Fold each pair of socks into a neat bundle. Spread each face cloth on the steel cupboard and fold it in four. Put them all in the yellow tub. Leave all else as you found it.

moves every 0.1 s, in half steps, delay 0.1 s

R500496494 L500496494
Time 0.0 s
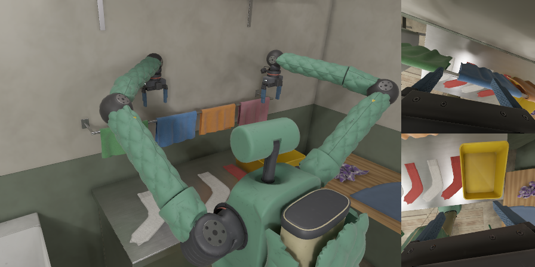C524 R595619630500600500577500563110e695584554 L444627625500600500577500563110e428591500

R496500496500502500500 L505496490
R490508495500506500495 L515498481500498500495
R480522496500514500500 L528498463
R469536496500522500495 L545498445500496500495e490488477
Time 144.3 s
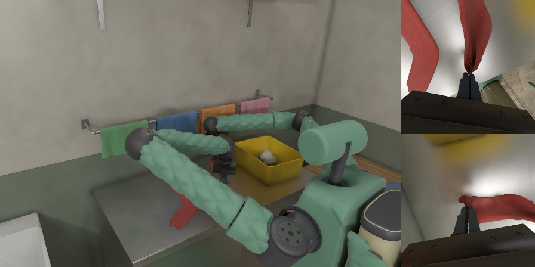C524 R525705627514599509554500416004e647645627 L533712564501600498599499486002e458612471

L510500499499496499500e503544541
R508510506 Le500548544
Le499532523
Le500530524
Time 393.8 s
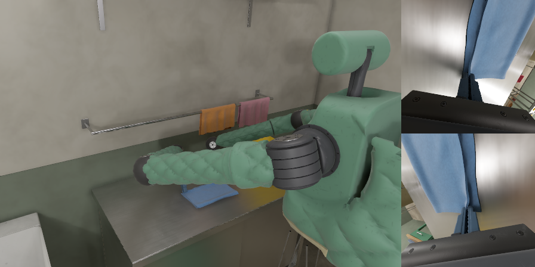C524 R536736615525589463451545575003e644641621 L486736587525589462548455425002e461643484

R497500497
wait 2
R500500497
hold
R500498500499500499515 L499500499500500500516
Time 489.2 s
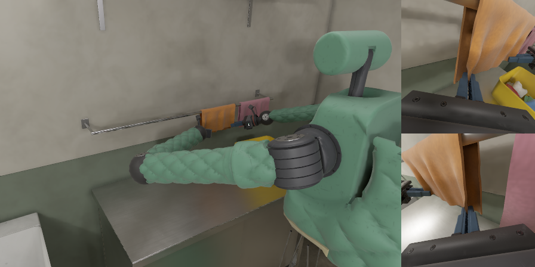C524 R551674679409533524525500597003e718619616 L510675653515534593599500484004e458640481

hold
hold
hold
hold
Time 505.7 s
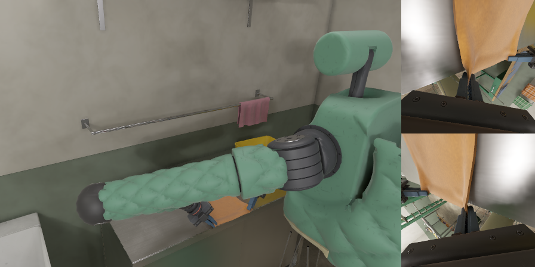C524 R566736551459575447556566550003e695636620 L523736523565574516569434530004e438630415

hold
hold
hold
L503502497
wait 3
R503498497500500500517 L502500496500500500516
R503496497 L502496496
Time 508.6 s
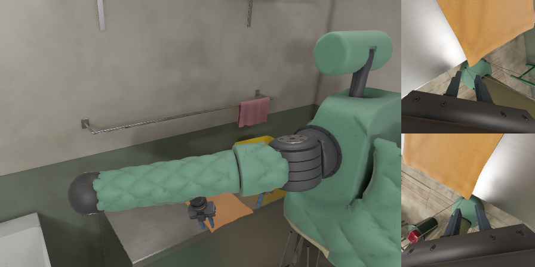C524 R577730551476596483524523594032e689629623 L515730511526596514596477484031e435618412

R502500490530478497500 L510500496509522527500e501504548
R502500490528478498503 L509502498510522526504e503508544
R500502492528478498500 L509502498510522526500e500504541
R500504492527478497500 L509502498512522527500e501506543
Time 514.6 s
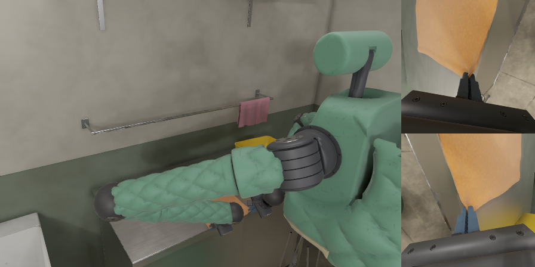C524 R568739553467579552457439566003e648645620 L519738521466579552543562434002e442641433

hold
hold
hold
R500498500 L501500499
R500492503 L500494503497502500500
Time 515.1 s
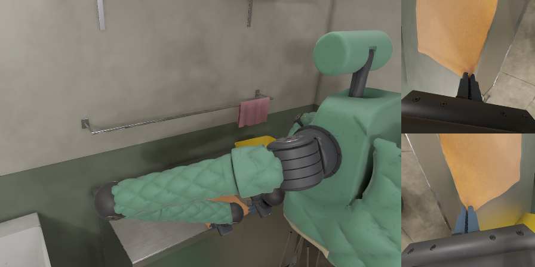C524 R568738553467579552457439566003e648645620 L519738521466579552543562434002e442641434

R497482508499498499500 L497484508496502498500
R492472512497498497500e502460514 L494474514496500498500
R489466518494500497500e504452516 L491468517494500497500
R488462522494500497500e508448517 L488464522493500495500
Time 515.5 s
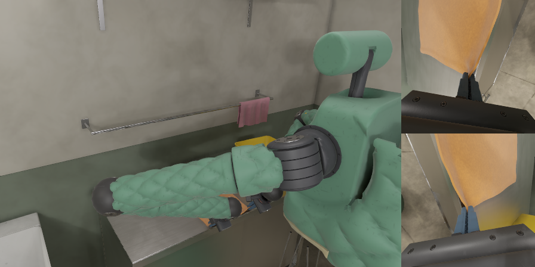C524 R567734555467580550456440567003e649641622 L518734524468580550543559432002e441638434

R486462524492500494500 L486462524490500495500
R484462523488500492500 L486462526488500492500
R483466526488500492500 L486466526488500492500e492446527
R482468528488500492500 L483468529488500492500e493446528
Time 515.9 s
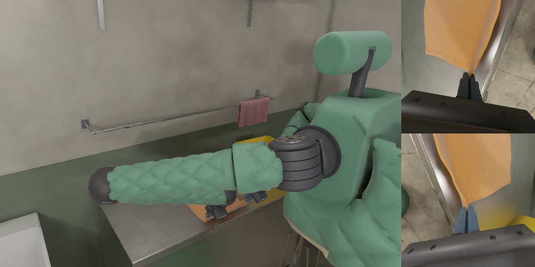C524 R562724562472586543453448572003e652629626 L514725530472586543547551428002e438626437

R482470528488500492500 L483470529486500491500e495448527
R482470530486500491500 L482470530485500492500
R482474530483500488500 L482472530483500491500
R480478529481500488500 L482478528481500488500
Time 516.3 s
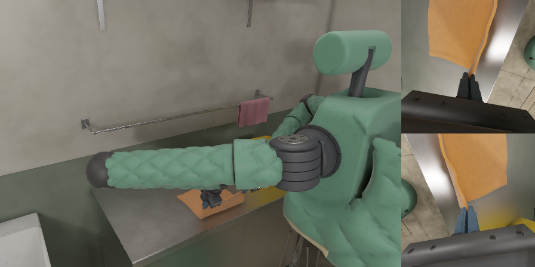C524 R558718569478591534450459577003e655619628 L509718537478591534549541423002e437616440

R480478529479500486500 L482478528479500486500
R482476530478500485500e493460504 L480478532476500486500
R480480532479500486500e487462504 L480480532476500486500
R479482533478500488500 L480480532476500486500
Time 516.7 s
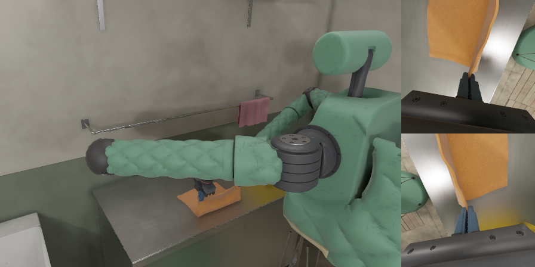C524 R554714575487597522447474581003e657612629 L505714543486597521552525419002e437609444

R478484532476500486500 L480484532476500486500e511476550
R479488533477500484500 L479490533476500486500
R479496533478500485500 L480496535476500486500
R476502533476500486500 L477502534478500485500
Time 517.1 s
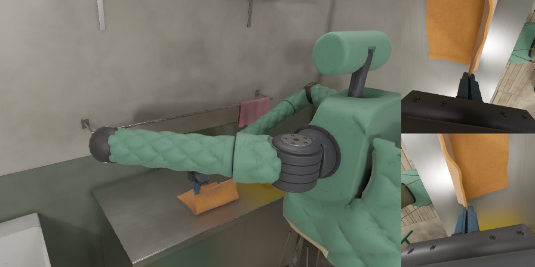C524 R549710582497600505446494584002e657606629 L500711550496600504554505416002e438602450

R476510533478500488500 L477510534479500486500
R476516533481500488500 L479516533479500486500
R479520533481500488500e448528494 L480520532481500488500e524536565
R480524532481500488500 L482524530481500488500e528536569
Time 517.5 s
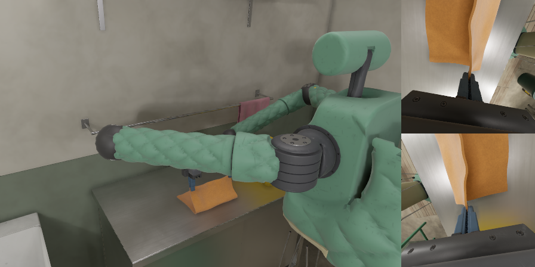C524 R543713591508599488446514583002e652607629 L494714559508599487553485417002e441604460

R482524530482500487500 L480526529481500488500
R482526530482500487500 L480526532482500489500
R479528530485500489500 L479526530483500491500
R479530530488500492500 L479530527486500494500
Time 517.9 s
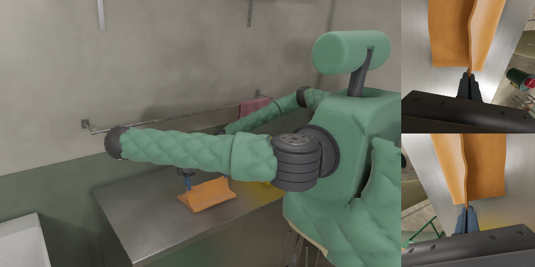C524 R538719598517595475448530580002e646612628 L490719566517595474551469420002e445609469

R480532529490500493500 L479534527490500495500
R482534528492500494500 L482534528492500494500
R482536525493500495500e431546482 L483536526492500494500
R483536526493500495500 L482536525492500497500e548554570
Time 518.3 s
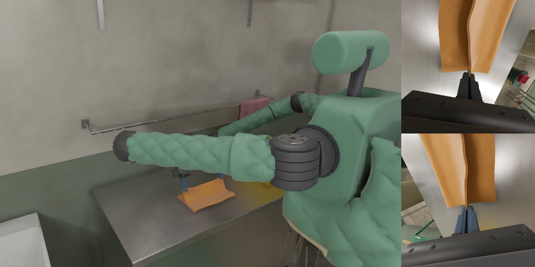C524 R534725604520593469450537578002e641617627 L486725572521592468550462422002e448614475

R481536526493500495500 L484538523492500497500e552556571
R482536528493500495500 L481536526494500497500e554558570
R484534523494500497500 L484536523494500497500
R488530519497500497500 L485530519496500498500
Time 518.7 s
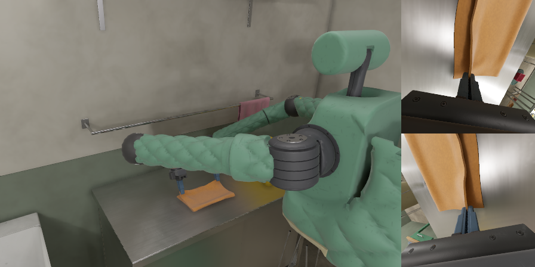C524 R530732610523590464451543576002e634622625 L482733578524590463549456424002e453620482

R491522514497500497500 L491520514496500498500
R495512507 L494512505
R499506501 L499506501
hold
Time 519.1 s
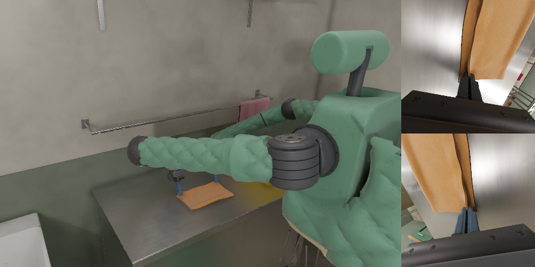C524 R528736613524589462452545575002e631626623 L480737581525589461548454426002e457624487

L500502497
hold
R500502500500500500516 L499502499500500500515
R499500501 L499500501
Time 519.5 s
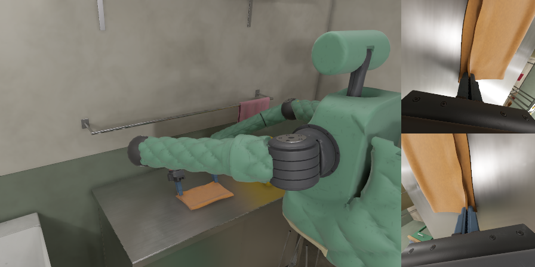C524 R528736613524589462452545575002e630626623 L480737581525589461548454425002e457625487

R499498501 L497498503
R499496501
L499502499
R495500507 L496500504
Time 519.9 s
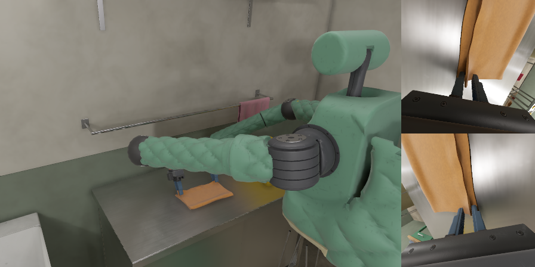C524 R527736614524589462451545575018e630626623 L480737581525589461548454425017e457625487

R491496514501500499505 L491496511501500501506
R485482522504500502500 L487482518506500503500
R481466526510498505503 L484468521508500506503
R487454518514496509500e463488493 L489454515514498509500e515492525
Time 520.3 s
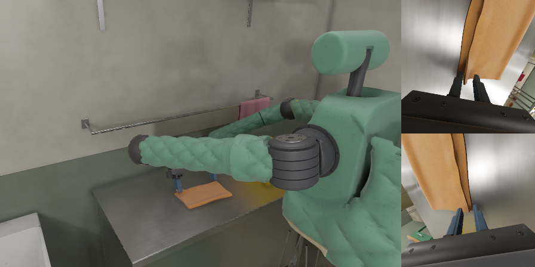C524 R525733618523590463451543576026e629625623 L477734585524590463549456424026e457624488

R495450507517492512504 L498452504517492512504e504484510
R501458501512480513500 L509456498515480513500e501490504
R503474497507470510504 L520474489508470512504e507508507
R503486494504466510500 L529484487507466510500e508514512
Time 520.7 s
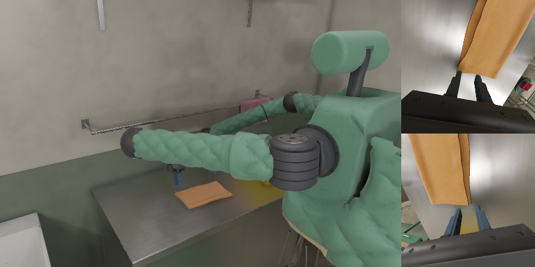C524 R524724619519595475437531571034e633616625 L479724585518595476562470428034e451614482

R503488494502466509503 L537488484507464510503e507512510
R506490492501464510500 L545488483507464510500e507508510
R507490490502464511504 L553490481505464509504
R509492489504464510500 L556490478505464509500
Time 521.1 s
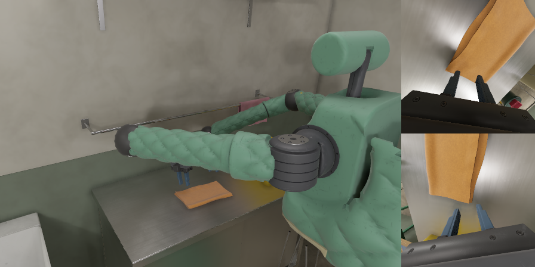C524 R525722618517596480421526555041e634614626 L486722583517597484579477443041e449610478

R509494489504466510504 L556492478507464510504
R506496489504466510500 L549496479507466510500
R506498492502466509503e472518493 L546500482505466509503e515514522
R500500492500464508500e468518492 L540500485504464507500e515512525
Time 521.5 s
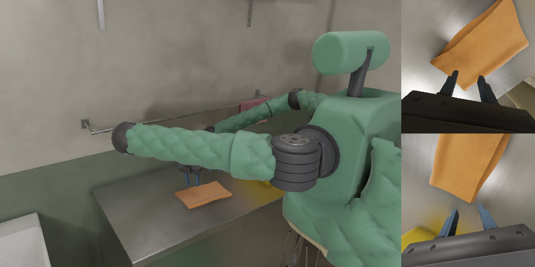C524 R526720616514598487407518533048e638613627 L498720579513599492593485465048e447607475

R495502488500464508503 L534500487503464506503
R489502483501464507500 L534502487503462506500
R484502480501466507503 L533502486504464507503
R477502475500464506500 L535502484504464507500
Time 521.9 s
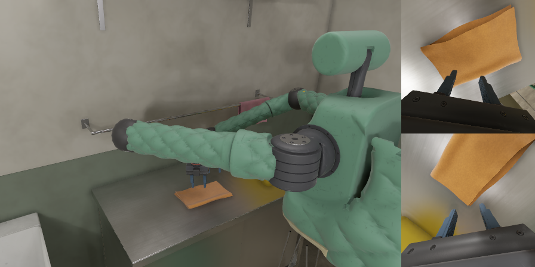C524 R525720614512599490401512508054e638613627 L505721576509600498599491492054e448605476

R471504469500462506503e440526485 L533502486503464506503e516518523
R466504466500464508500e436524483 L532504487503464506500e517520528
R463504466500466508503 L530506488504464507503e515522525
R458506463501464507500 L530508488504464507500e516526526
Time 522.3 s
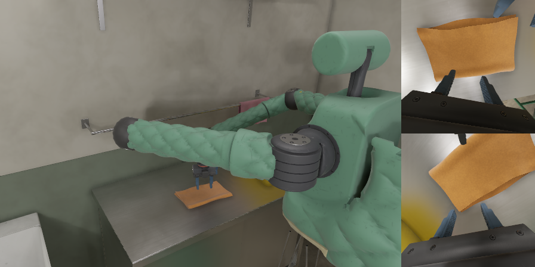C524 R518721608509599492402507481060e632613626 L512721574504600502598496518060e448604478

R454508459501464507500 L530508488503464506500e517528528
R453510461500466506500 L526510490503464506500e517528528
R455510463500468506504 L526512490503466506504
R466508472500476506500 L520508492504476504500
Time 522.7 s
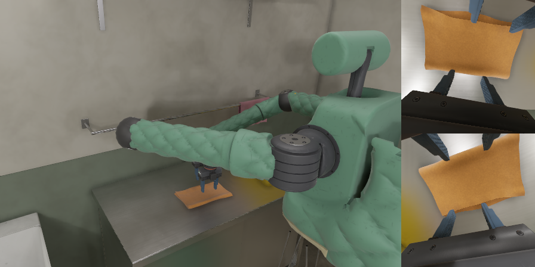C524 R509723600506600494410503456064e623615623 L517723572499600505590499544064e450605481

R478504479500484503500 L514504495503484503500
R491502487500492503500 L507502496
hold
hold
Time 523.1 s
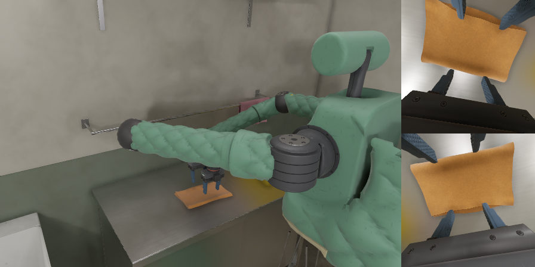C524 R504724597504600494415500447064e619616621 L519724572496600506585500552064e451607482

hold
L501502499
hold
R499500499 L500502497
hold
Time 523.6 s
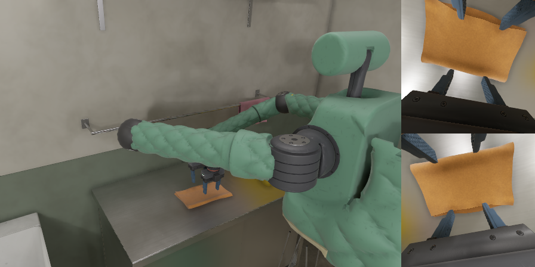C524 R504724597504600494415500447064e619616621 L519724572496600506585500552064e451607482

hold
hold
R501506499 L501506499
R500514500501502499500 L501516499
R499530499 L499530499499502501500
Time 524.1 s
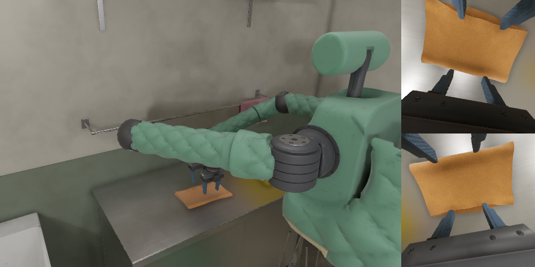C524 R504724597504600494415500447064e619617621 L519724572496600506585500552064e451607482

R497540500500502500500 L496542498
R499546501500504500500e461546476 L494546500500502500500e515542519
R497544500 L496544498
R497532500503502500500 L497532500500502500500
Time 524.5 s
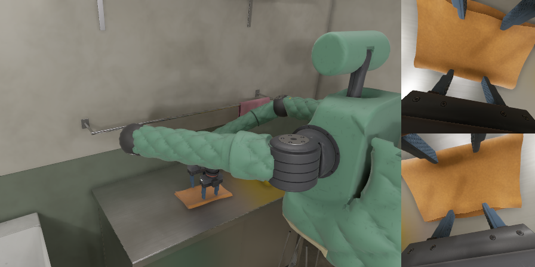C524 R503733597504600494414501449064e617621620 L518733572496600505586500551064e452611483

R500520497 L500522497
R501508499500502500500 L501508499501502501500
L503502497
hold
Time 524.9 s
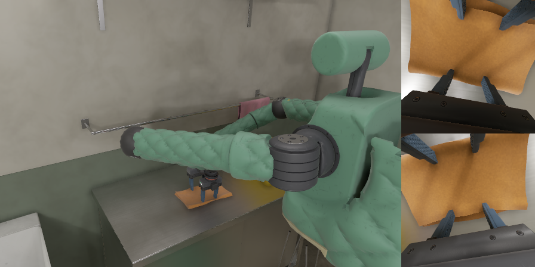C524 R503736598504600494413501450064e616623619 L517736572496600506587500550064e452614483

hold
R500504497 L501504499
R500510497 L501510499
R500514497 L501514499
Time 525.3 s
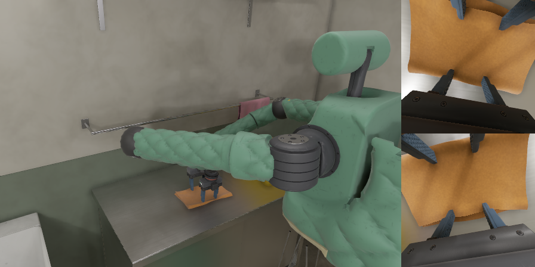C524 R503737597504600494413501450064e615624619 L517737573496600506587501550064e453615483

R501512499 L501512499
R501508499
hold
hold
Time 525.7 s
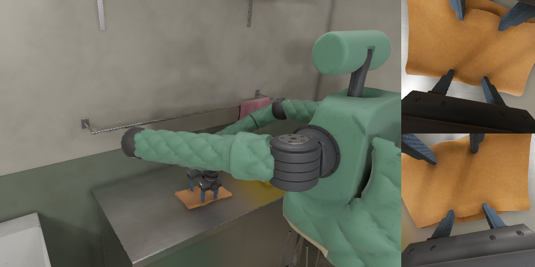C524 R503738597504600494413501450064e615625618 L517738573496600506587500550064e453615484

R501506499
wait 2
R501504499501500499493 L502506496500500500493
hold
L502504496
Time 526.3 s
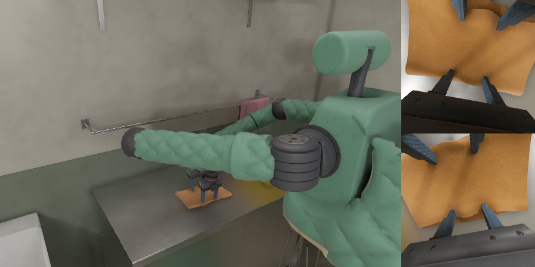C524 R503738597505600494413501450057e615625618 L517738573496600506587500550057e453615483

R503506497501500501500 L503504497
R503506497501500501494 L503506497499498501494
R501504499
R501504499500500500494 L502506496500500500495
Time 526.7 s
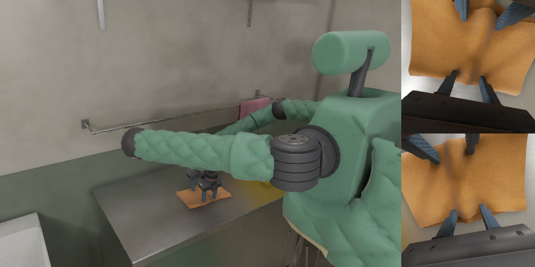C524 R503738597504600495413501450052e615625618 L517738573496600506587501550051e453615483

L502506496
R503506497501500499495 L502504496500500500494
hold
R503504500500500500494 L503506497499500501493
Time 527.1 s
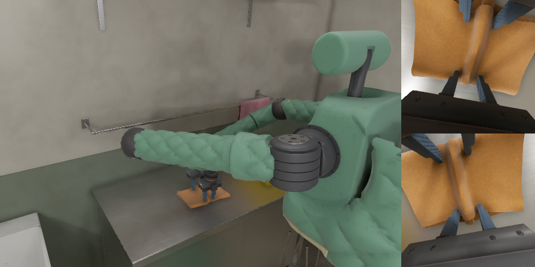C524 R503738597504600495413501450041e615625618 L517738573496600506587500550041e453615483

hold
R504506499500500500494 L504506496500500500495
hold
R501506499501500499494 L502506496500500500493
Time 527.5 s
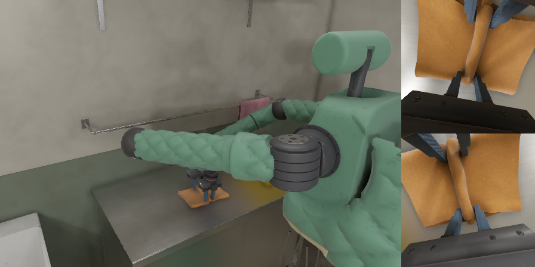C524 R503738597504600494413500450029e615625618 L517738573496600506587501550029e453615484

hold
R501504499500500500494 L502506496500500500494
hold
R501506499500500500491 L503506497500500500491
